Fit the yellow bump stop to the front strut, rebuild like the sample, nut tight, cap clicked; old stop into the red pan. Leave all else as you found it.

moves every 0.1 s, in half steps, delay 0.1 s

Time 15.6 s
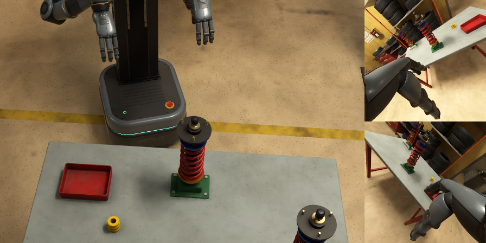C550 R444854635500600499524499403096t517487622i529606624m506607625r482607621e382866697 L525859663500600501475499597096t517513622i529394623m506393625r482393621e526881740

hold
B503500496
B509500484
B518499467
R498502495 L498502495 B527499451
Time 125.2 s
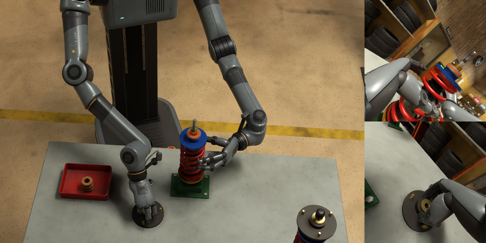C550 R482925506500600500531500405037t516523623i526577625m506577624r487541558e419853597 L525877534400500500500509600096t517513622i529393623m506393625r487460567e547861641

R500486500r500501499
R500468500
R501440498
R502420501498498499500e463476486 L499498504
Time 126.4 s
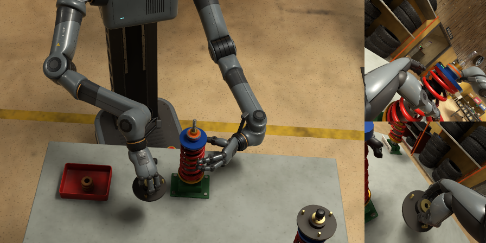C550 R484882508500600499539500408037t516523623i526577625m506577625r487542557e405840590 L525878534400500500500509600096t517513622i529393623m506393625r487460567e547861641

R521390517500494500500e507460483
R524392520500492500500e510460485
R529394524500492500500e517460485
R534398528500492500500e518458486
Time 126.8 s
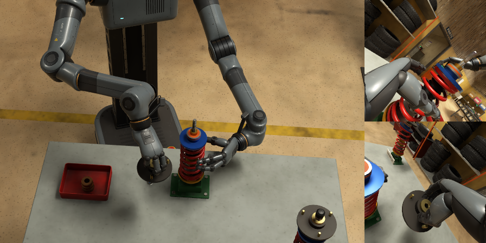C550 R489857512500600499545499410037t516523623i526577625m506577625r487542557e407829586 L525878534400500500500509600096t517513622i529393623m506393625r487460567e547861641

R541402533500492500500e525456486
R544406536500494500500
R552412544500494500500t506537486r500501500
R558420548500492500500
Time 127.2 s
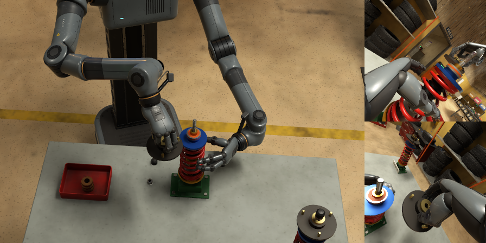C550 R497839518500600499549500413037t516523623i526577625m506577625r487542557e411823583 L525878534400500500500509600096t517513622i529393623m506393625r487460567e547862641

R565436553500492500500
R567450554500494500500
R561474552500494500500
R552494544
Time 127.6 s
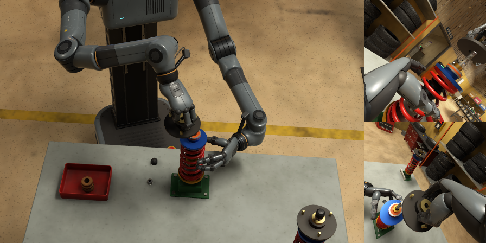C550 R510826529500600500553500415037t517523624i526577625m506576625r486543557e421816582 L525878534400500500500509600096t517513622i529393623m506393625r487460567e547862641

R533508530500496500500
R518512515
R506508507
R500500504
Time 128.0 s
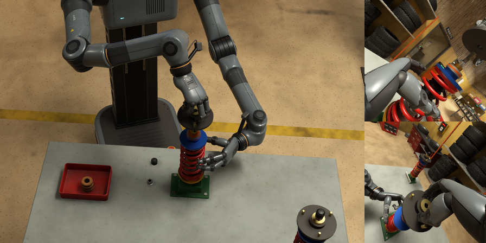C550 R519828535499600500556500417037t518523624i526577625m506576625r486543557e426817583 L525878534400500500500509600096t517513622i529393623m506393625r487460567e547862641

hold
hold
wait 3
R497494503
hold
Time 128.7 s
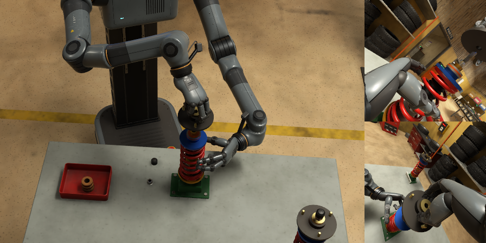C550 R519828535500600500556500417037t518523624i526577625m506576625r486543557e426817583 L525878534400500500500509600096t517513622i529393623m506393625r487460567e547862641

hold
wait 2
Rt503537486
R499496502
R499502504
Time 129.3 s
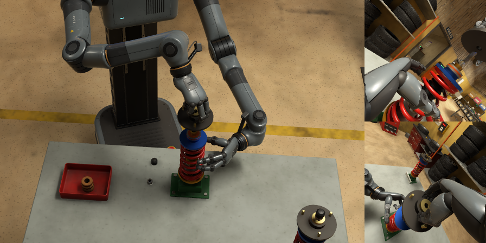C550 R519828536500600500556500417037t517523624i526577625m506576625r486543557e426817583 L525878534400500500500509600096t517513622i529393623m506393625r487460567e547862641

R498510506
R496512505
R497510503
R499508502e491502501
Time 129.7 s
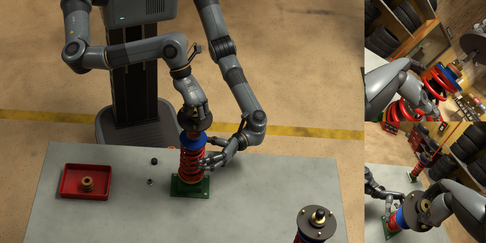C550 R518831536500600500556500417037t516523623i526577625m506577625r486543557e425819583 L525878534400500500500509600096t517513622i529393623m506393625r487460567e547862641

R499506502e494500500
Re496500500
hold
hold
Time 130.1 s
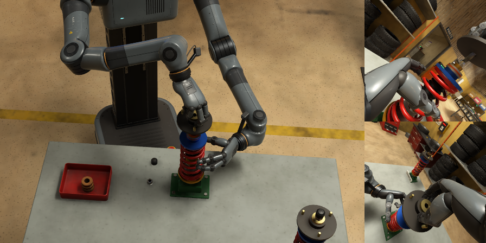C550 R518833536500600500556500417037t516523623i526577625m506577625r486543557e424820583 L525878534400500500500509600096t517513622i529393623m506393625r487460567e547862641

hold
R501508503
R501522503
R501530503
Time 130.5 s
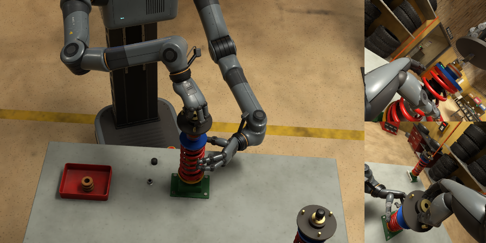C550 R518835536500600500556500417037t516523623i526577625m506577625r486543557e424820583 L525878534400500500500509600096t517513622i529393623m506393625r487460567e547862641

R500528500
R499528502t506537486
R497526503
R497520503
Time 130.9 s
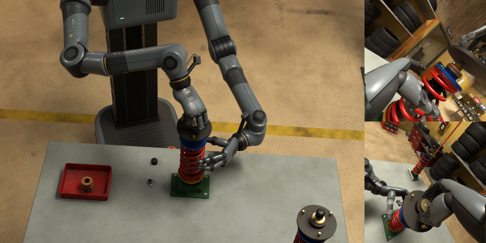C550 R518843536500600500556500417037t517523624i526577625m506576625r486543557e423825584 L525878534400500500500509600096t517513622i529393623m506393625r487460567e547862641

R497518501t503529490i499485497m500484495
R499510502t501510498i500495499m500495499
Rt499500500i500501500m500501500
Rt500499500i500501500m500501500
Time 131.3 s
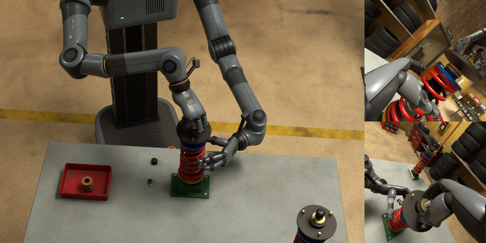C550 R518845536500600499556499417039t517523624i526578625m506577625r486543557e422826584 L525877534400500500500509600096t517513622i529393623m506393625r487460567e547861641

Rt500498500i500501500m500501500
Rt500498500i500502500m500502500
Rt500494500i500505500m500505500r500499501
Rt500489500i501509500m500509500r500499505
Rt500491500i501509500m500509500r500497507
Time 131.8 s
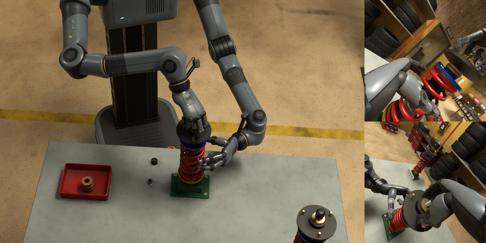C550 R518845536500600499556500417052t517515624i527584625m506583625r487542558e422826584 L525877534400500500500509600096t517513622i529393623m506393625r487460567e547861641

Ri501507500m500507500r500498507
Rt500499500r500499505
Ri500496500m500496500r500500503
Rt500501500
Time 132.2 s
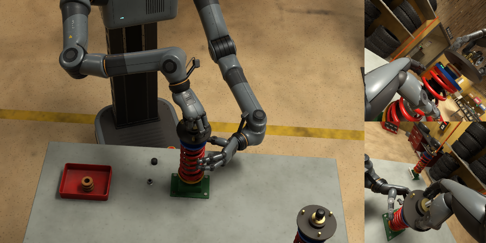C550 R518845536500600499556500417062t517511624i528590625m506588624r487540566e422826584 L525877534400500500500509600096t517513622i529393623m506393625r487460567e547862641

Ri500495500
Ri499495500m500496500
Rt500509499m500496500r500500499
Rt501519498i499491500m500492499r500500497
R500498500t501521497i499489500m500491499
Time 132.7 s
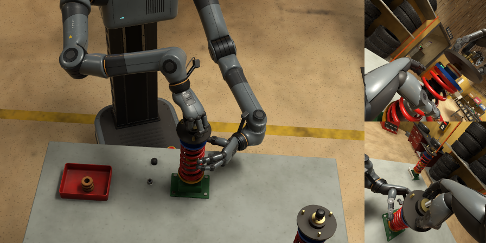C550 R518845536500600499556500417050t517516623i527584625m506581624r487540566e422826584 L525877534400500500500509600096t517513622i529393623m506393625r487460567e547862641

R499482502t501508499m500494499r500500497 L500498500502500494500
R500460500t500506499i500495499 L498494499503500486500
R500430500t500502500i500499500m500498500r500500501 L497490501502498477500
R492418503t500496500i500505500m500504500 L494486504503498469500
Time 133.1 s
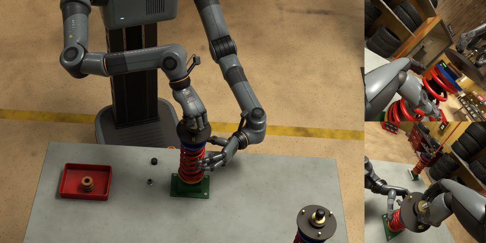C550 R518840536500600500556500417032t518527622i526576624m506575623r487540563e423825584 L525877534400507500500507600096t517513622i529393623m506393625r487460567e548862642

R469436503500502500500t499489501m500505501r500500503e481468493 L490486503507498466500
R443470504500504500500t499490501i500502500 L487486501507498466500e527500519
R422510502500506500500t499492501r500500502 L480490501507498466500
R411544502502506501500 L476492501504498467500
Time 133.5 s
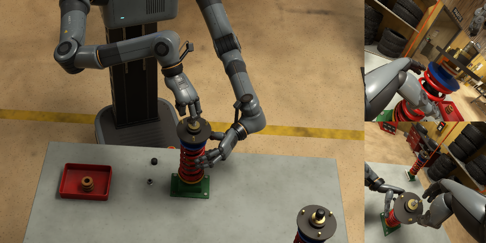C550 R508831537500600499553499415048t517516623i527580625m506580624r487540566e415821583 L523875534406534499500502600096t517513622i529393623m506393625r487460567e553863647

R417568504502506501500 L478492502503500475500
R429582505500506500500 L486496503502500484500
R441592503500506500500 L495498502
R452598503502508501500
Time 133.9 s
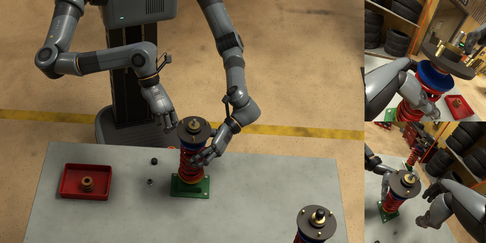C550 R493845537500600499550499413050t516514624i527580625m506580624r487540566e402829586 L520875535412547500500500600096t517513622i529393623m506393625r487460567e555863648

R458600503502508501500 L498498499500500500500
R463604503500506500500
R470606501500506500500
R476606501500506500500e476536529
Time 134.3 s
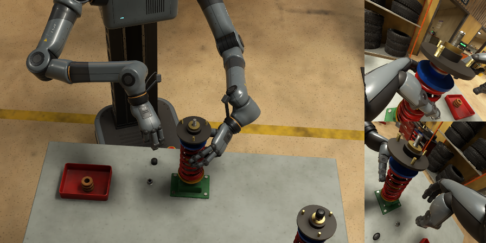C550 R484867538500600500545500411050t516514624i527580625m506580624r487540566e392839593 L520875535412547500500500600096t517513622i529393623m506393625r487460567e555863648

R480608503500506500500e483534528
R482608502500508500500e489536528
R487608501500508500500
R490608503500506500500
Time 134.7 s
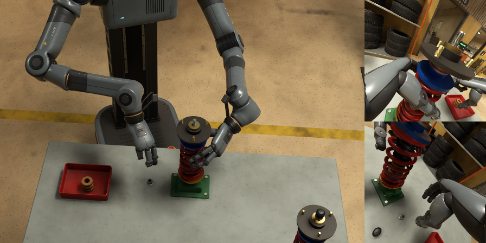C550 R480890538500600500541500409050t516514624i527580625m506580624r487540566e388847600 L520875535412547500500500600096t517513622i529393623m506393625r487460567e555863648

R493606502498506499500
R493598502498506499500 Lr500500501
R497576503500504500500
R497550501500502500500
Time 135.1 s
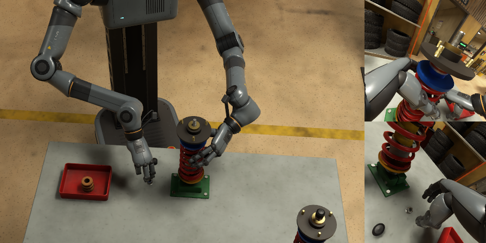C550 R479914538500600500537500407050t516514624i527580625m506580624r487540566e391857606 L520875535412547500500500600096t517513622i529393623m506393625r487460567e555863648

R498526499
hold
hold
hold
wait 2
